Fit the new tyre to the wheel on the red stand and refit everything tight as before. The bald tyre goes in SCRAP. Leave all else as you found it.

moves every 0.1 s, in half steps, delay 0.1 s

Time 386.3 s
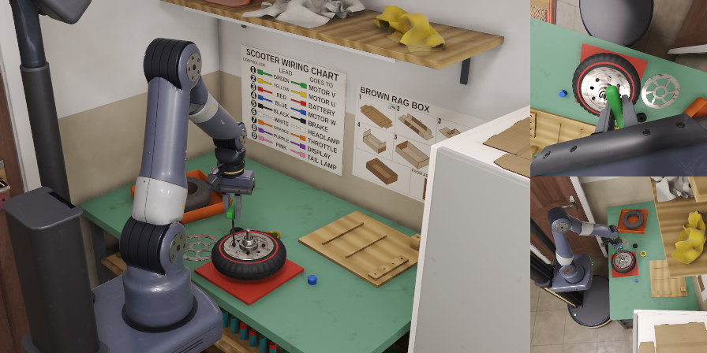C527 R477725628500600500402500520015e454604574

R501488499500482500500
R499488499501444499500
R499496499501404499500
R497500497499386499500
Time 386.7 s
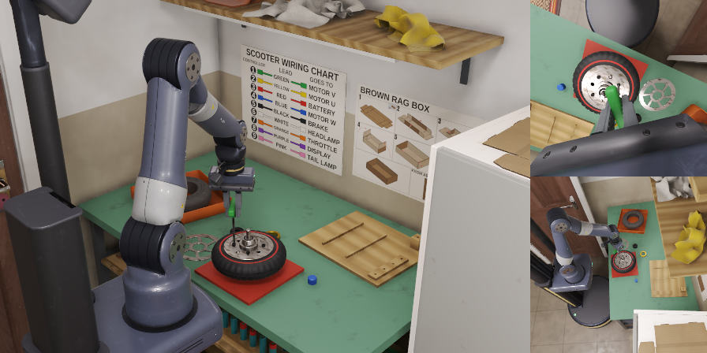C527 R477723628500600500400500501015e454604573

R497500497499384499500
R497498497500382500500
R500498497500384500500
R500498497500382500500
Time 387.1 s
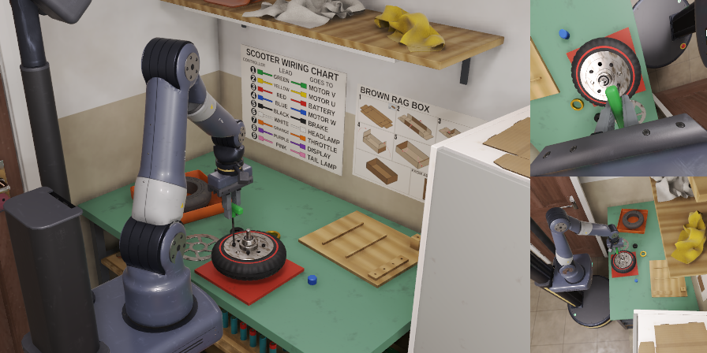C527 R477724628500600500435500424015e453604573

R500498497499384499500
R500500494499382499500
R500500494500382500500
R501498496500384500500
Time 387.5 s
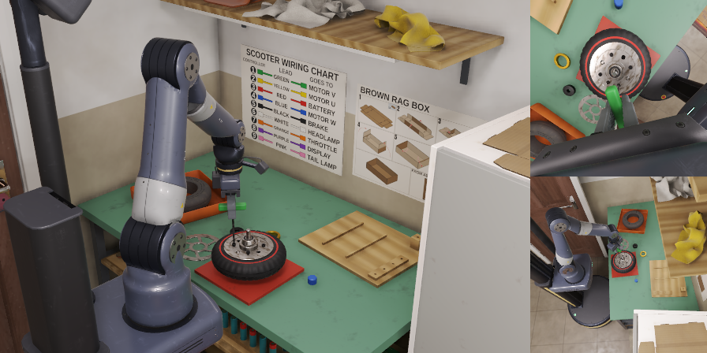C527 R477724627500600500518500402015e453604573

R503498497499382499500
R501500499499384499500
R501500499500384500500
R503498497500382500500
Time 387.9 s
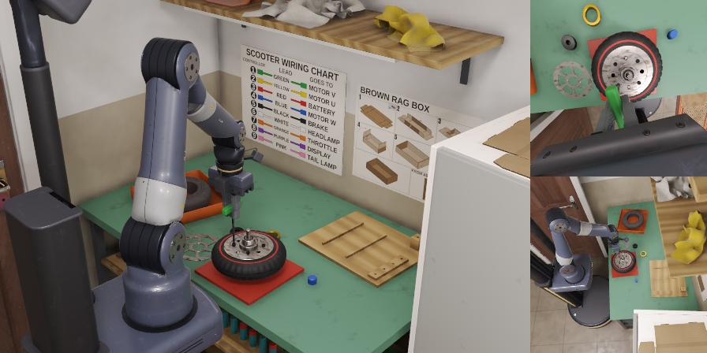C527 R477724627500600500587500451015e453603573

R503498497500382500500
R503498497499382499500
R503500500499384499500
R503500500500382500500
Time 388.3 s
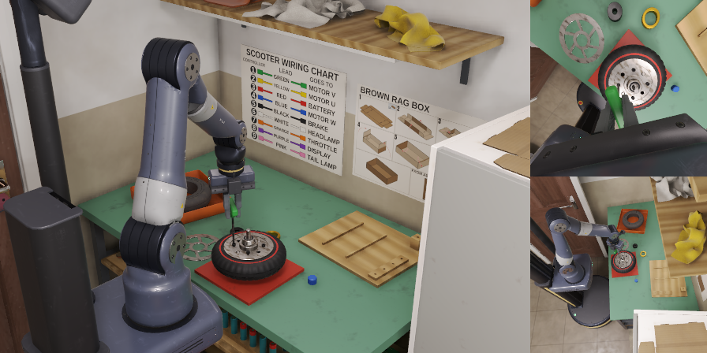C527 R477723627500600500593500536015e453603572

R503498500500382500500
R501498499501382499500
R500500500501384499500
R500500500500384500500
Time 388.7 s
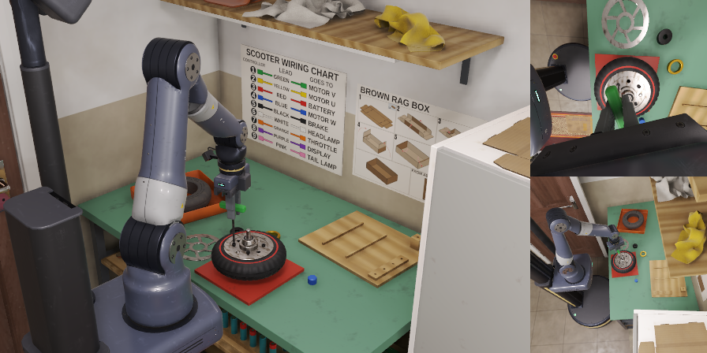C527 R478723627500600500530500595015e454604573

R501502501499392499500
R501508501500432500500
R500510500
R500506497500504500500
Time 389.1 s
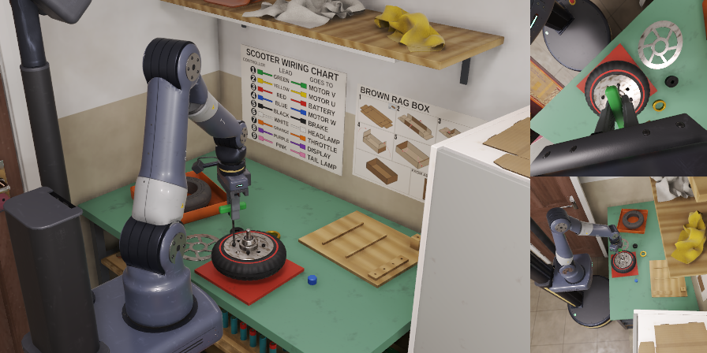C527 R478724628500600500460500592015e454604574

R500502497501520499500
R500502497500558500500
R500502497500596500500
R500502497500616500500
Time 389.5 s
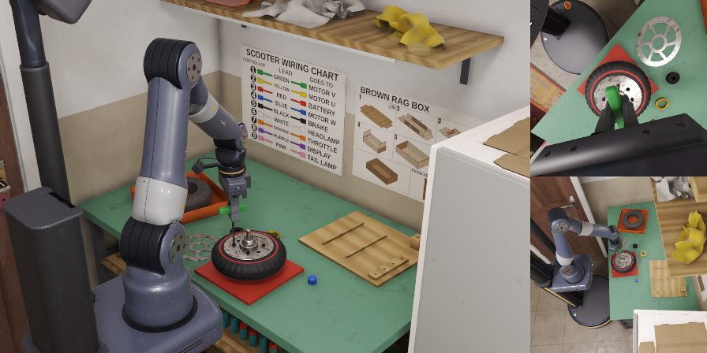C527 R478725628500600500478500598015e454604574

R499502496501618501500
R499502496501618501500
R499502496501618501500
R499502499501620501500
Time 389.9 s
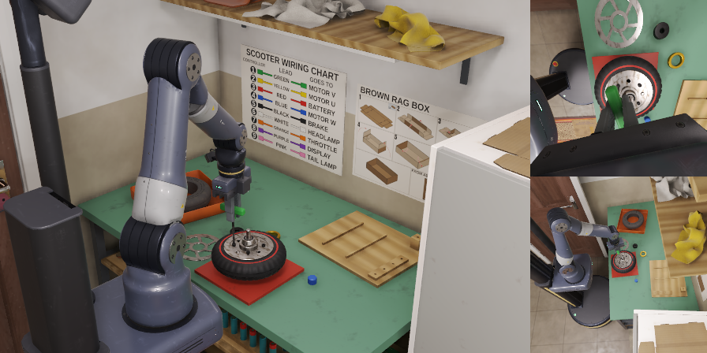C527 R478725627500600500560500580015e454604574

R499502499501616501500
R499502499501618501500
R497502500501618501500
R497502500501620501500
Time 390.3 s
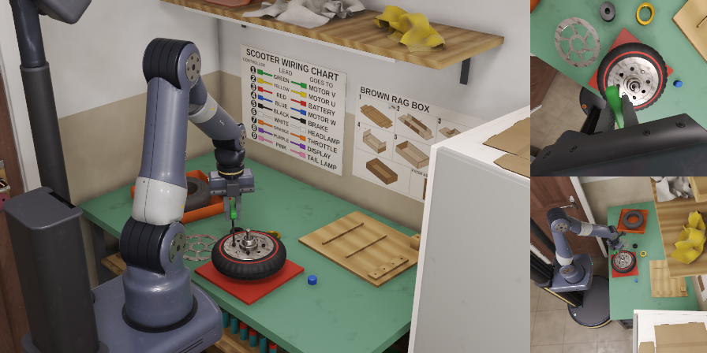C527 R477725627500600500600500505015e454604573

R499502501501620501500
R499502501501618501500
R499502501501618501500
R500502500501618501500
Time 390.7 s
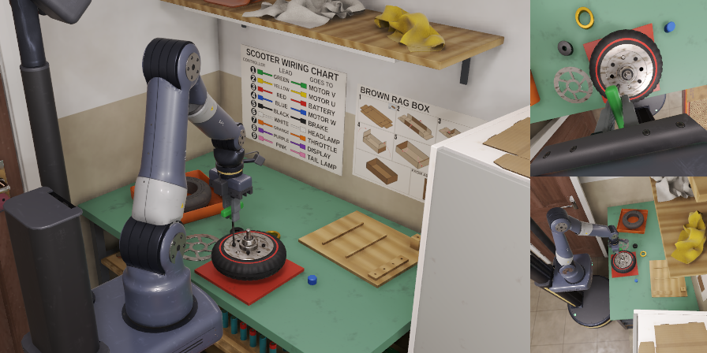C527 R477725627501600500559500419015e454604574

R501502501501618501500
R501502501501618501500
R501502501501618501500
R501502501501618501500
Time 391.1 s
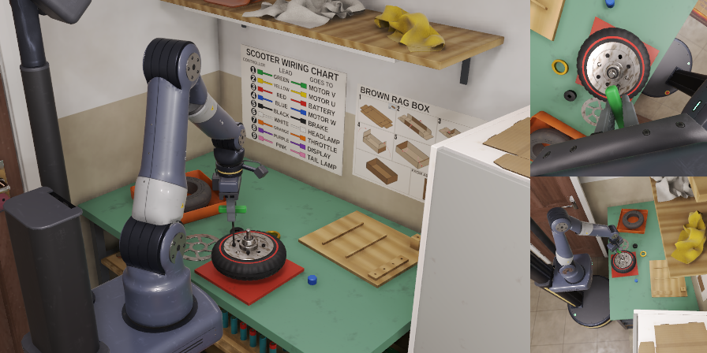C527 R477725628500600500486500401015e454604574

R503502500500620500500
R503502500501620499500
R503502500501618499500
R504502499501618501500
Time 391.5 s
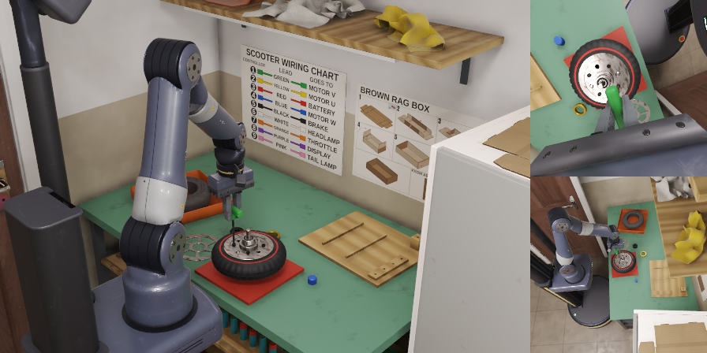C527 R477725628500600500414500448015e454604575

R504502499501612501500
R501500499501568499500
hold
R501500499500504500500
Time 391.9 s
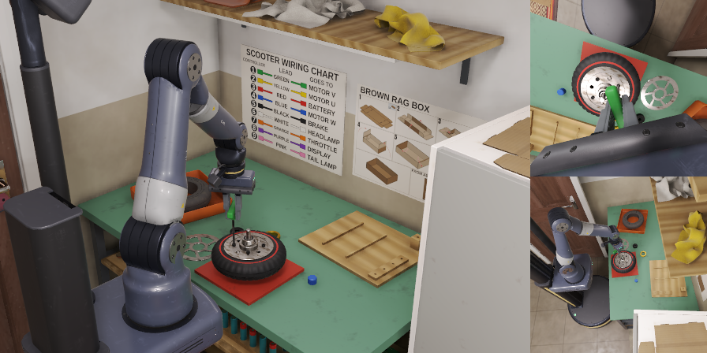C527 R477725628500600500402500519015e454604574

hold
hold
R500494497501494499500
R500488497501482499500
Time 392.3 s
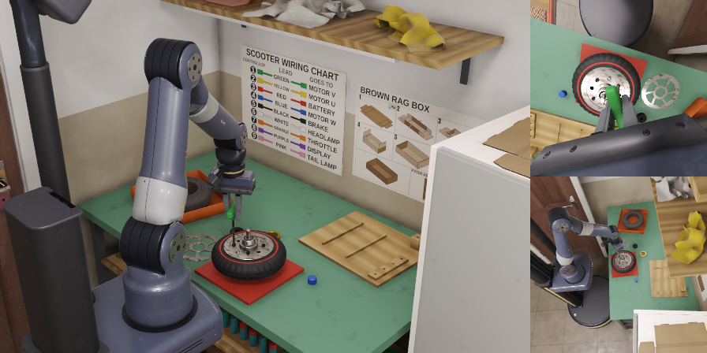C527 R477725628500600500402500520015e454604575

R499488499500442500500
R499494499499404499500
R499500499499388499500
R499500499500384500500
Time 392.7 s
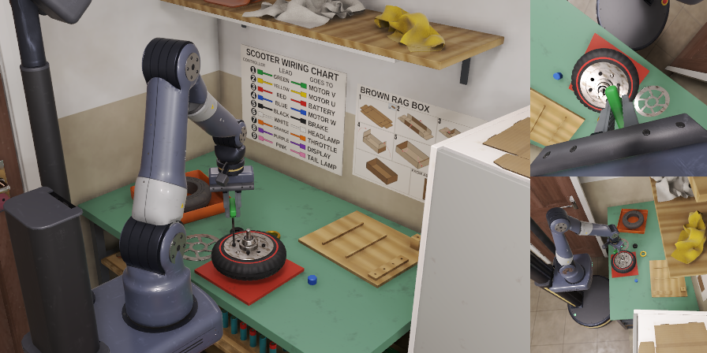C527 R477724628500600500402500479015e453604573

R499498499500384500500
R499498496500382500500
R499500496500384500500
R500500497500382500500
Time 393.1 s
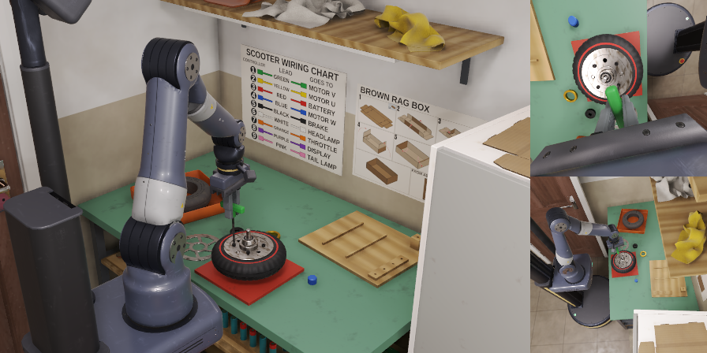C527 R477724628500600500453500412015e453604573

R501498496499384499500
R501498496499384499500
R501500496500384500500
R501500496500382500500
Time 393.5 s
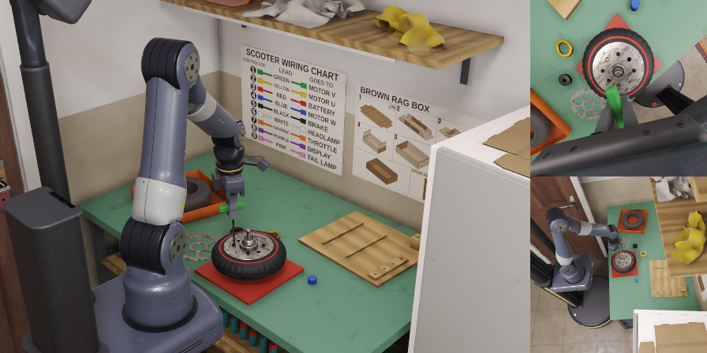C527 R477724627500600500538500408015e453604573

R501498496500382500500
R501498499499382499500
R501498499499384499500
R503500497500384500500
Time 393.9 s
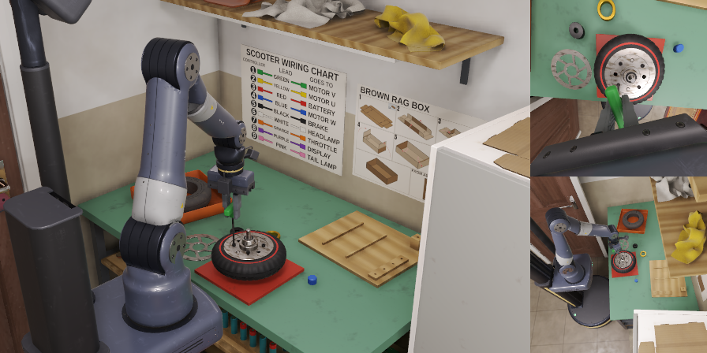C527 R477724627500600500596500472015e453604573

R504500499500382500500
R503498500500380500500
R503498500499384499500
R501500499501384499500
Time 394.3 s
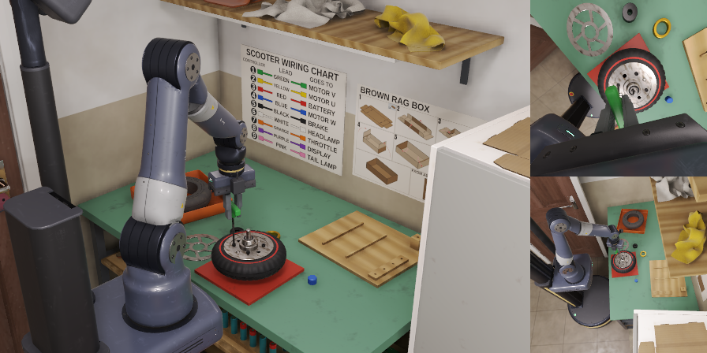C527 R478724627500600500583500556015e454604573

R500500500500384500500
R501498501500382500500
R501500501500382500500
R500502500500390500500
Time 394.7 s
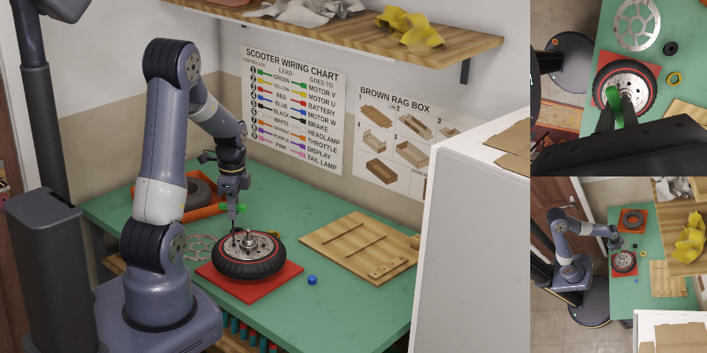C527 R478724627500600500510500600015e454604573

R500506500501434499500
R501510499501478499500
R500508497500504500500
R501504499500522500500
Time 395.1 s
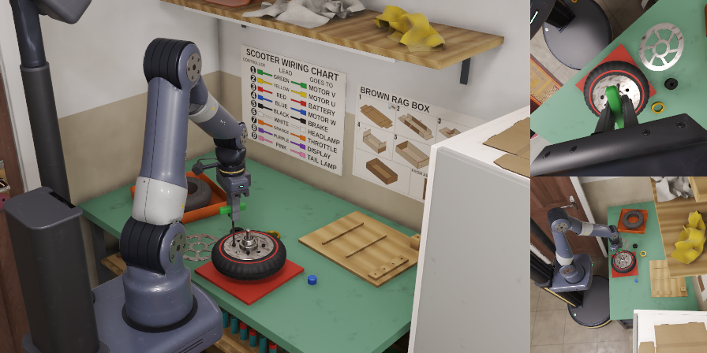C527 R478725628500600500459500591015e454604574

R500500497500558500500
R501502496500596500500
R500502494500616500500
R499502496501616501500
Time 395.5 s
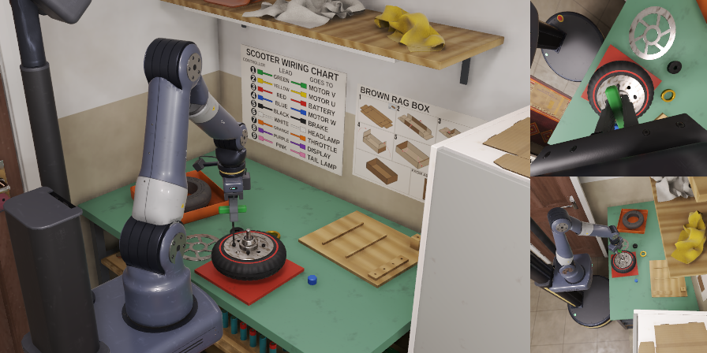C527 R478725627500600500499500600015e454604574

R499502496500616500500
R499502496500620500500
R499502499501618501500
R499502499501618501500
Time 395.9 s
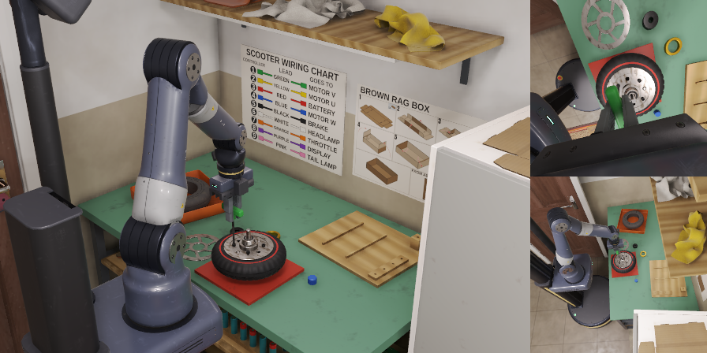C527 R478725627501600500577499564015e454604574

R499502499500616503500
R499502499501616501500
R497502500501618501500
R497502500500618500500
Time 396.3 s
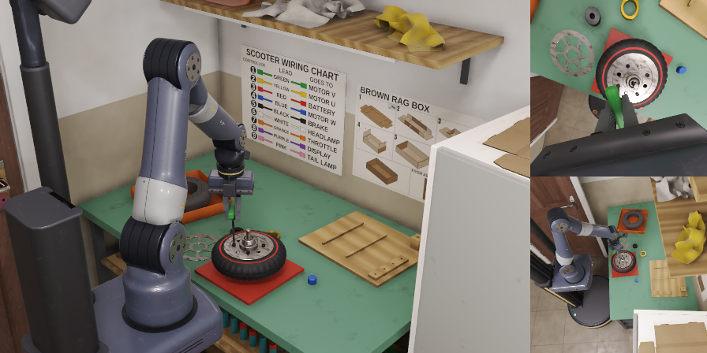C527 R477725627500600500598500482015e454604574

R499502501501618501500
R500502500501616501500
R501502501501618501500
R501502501501620501500
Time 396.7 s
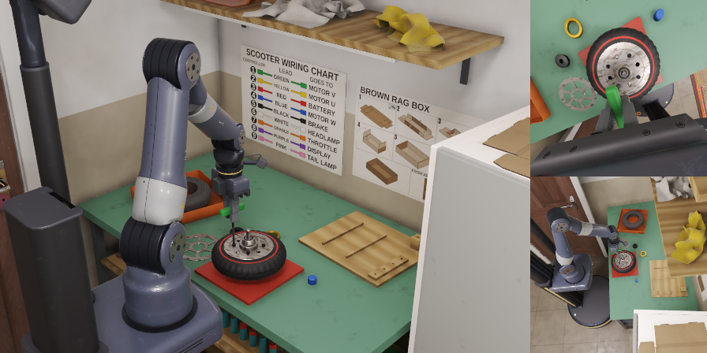C527 R477725627500600500549500413015e454604574

R501502501501618501500
R501500501500618500500
R501502501500620500500
R503502500501616499500
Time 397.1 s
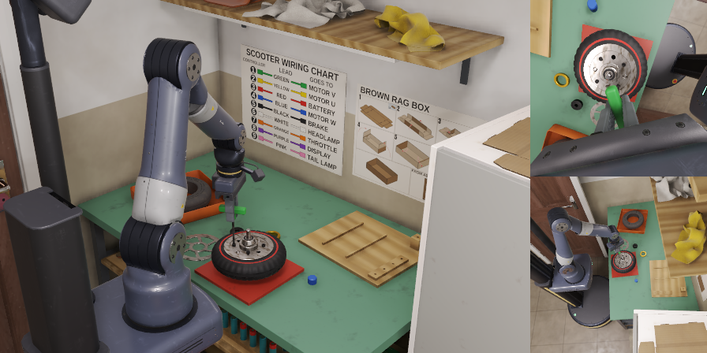C527 R477725628500600500463500407015e454604574

R503502500503616500500
R503502500501618501500
R504502499500618500500
R504500499500610500500
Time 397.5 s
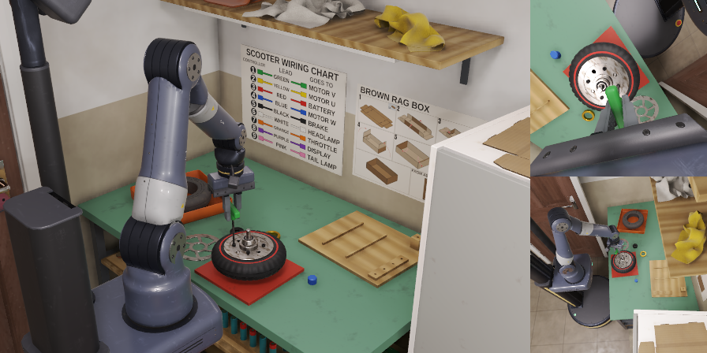C527 R477725628500600500405500468015e454604575

R503500497501570499500
hold
hold
R501500499500500500500
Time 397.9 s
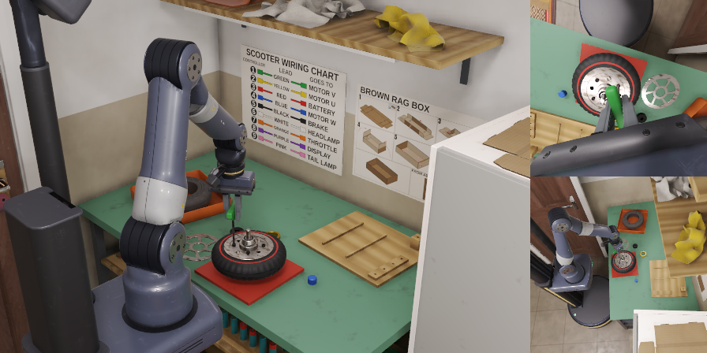C527 R477726628500600500402500520015e454604574

hold
hold
R501494499500494500500
R501488499500482500500
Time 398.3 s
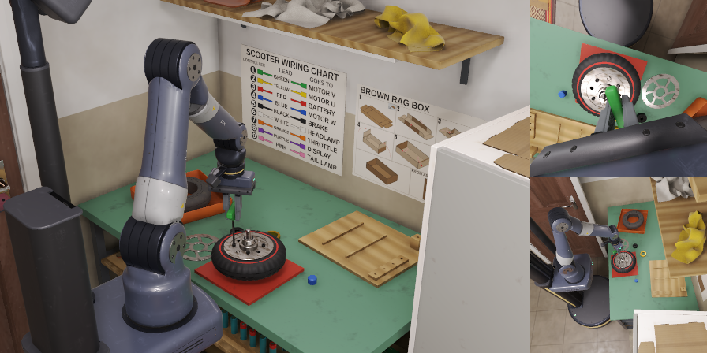C527 R477725628500600500402500520015e454604575

R499488499500444497500
R497494497500404497500
R497498497500384500500
R499500499499384501500
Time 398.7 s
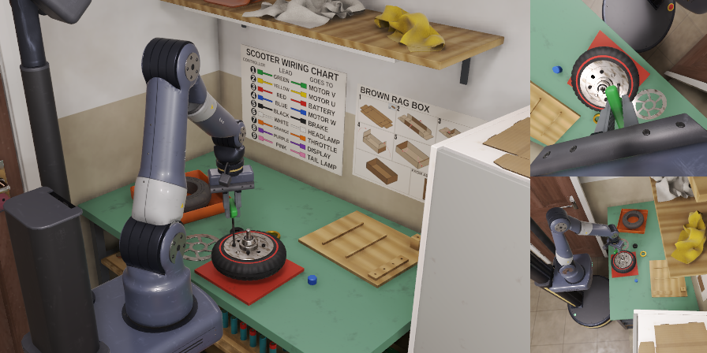C527 R477724628501600500405501469015e453604573

R499500499500382500500
R499500499500384500500
R499498496500384500500
R500498494499384499500
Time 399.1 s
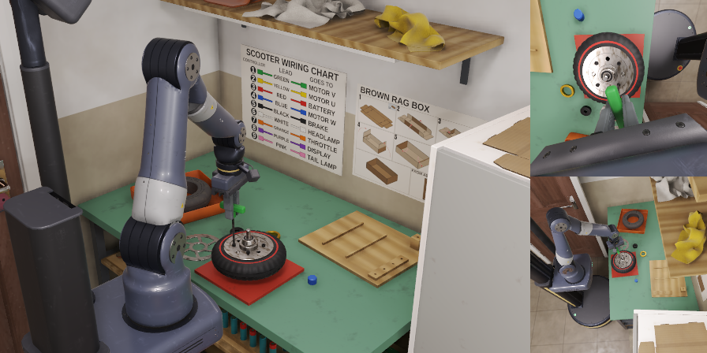C527 R477724628500600500463500407015e453604573

R500500494499382499500
R500500497500382500500
R501498496500382500500
R501498496500382500500
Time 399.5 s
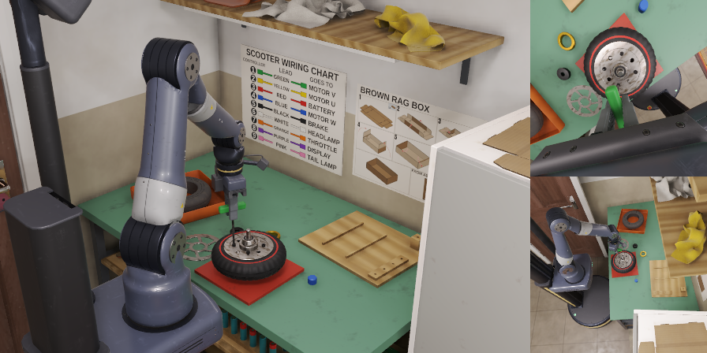C527 R477724627500600500548500412015e453604573

R503500497500382500500
R503500497499382499500
R503498497499380499500
R501498499500384500500
